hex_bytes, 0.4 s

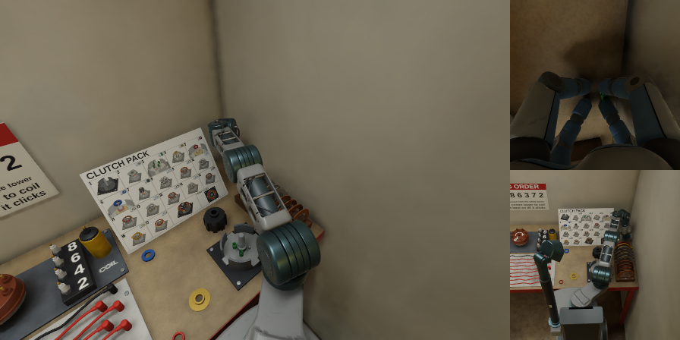R -67 687 803, 17 98 12, 98 -16 -8, 22, tips 0 -20 157, 21 0 157, 0 21 157, -20 0 156. Base. Camera 1569, 0 64 77, 100 0 0

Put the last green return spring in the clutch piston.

800800800800800800E448008187FF7F28008018007F180080880080A800800800
